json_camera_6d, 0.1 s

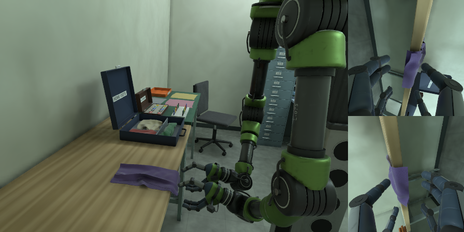R 57 273 951, -97 23 11, 25 93 26, 66, tips 0 -42 146, 12 41 147, -12 41 147. L 41 307 851, -93 15 34, -25 -93 -26, 65, tips 0 42 145, 12 -41 147, -12 -40 146. Base. Camera 1356, 5 -95 -31
{"right": {"position": [0.057, 0.273, 0.951], "rotation": [0.043, -0.276, 0.960, 0.249, 0.934, 0.257], "gripper": 0.066, "thumb": [0.000, -0.042, 0.146], "index": [0.012, 0.041, 0.147], "middle": [-0.012, 0.041, 0.147]}, "left": {"position": [0.041, 0.307, 0.851], "rotation": [-0.279, 0.325, -0.904, -0.248, -0.933, -0.259], "gripper": 0.065, "thumb": [0.000, 0.042, 0.145], "index": [0.012, -0.041, 0.147], "middle": [-0.012, -0.040, 0.146]}, "base": [0.000, 0.000, 0.000]}

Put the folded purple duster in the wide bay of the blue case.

{"right": {"position": [0.056, 0.273, 0.951], "rotation": [0.041, -0.276, 0.960, 0.251, 0.933, 0.257], "gripper": 0.066, "thumb": [0.000, -0.042, 0.146], "index": [0.012, 0.041, 0.147], "middle": [-0.012, 0.041, 0.147]}, "left": {"position": [0.041, 0.307, 0.851], "rotation": [-0.279, 0.325, -0.904, -0.249, -0.933, -0.259], "gripper": 0.066, "thumb": [0.000, 0.042, 0.145], "index": [0.012, -0.041, 0.147], "middle": [-0.012, -0.041, 0.146]}, "base": [0.000, 0.000, 0.000]}
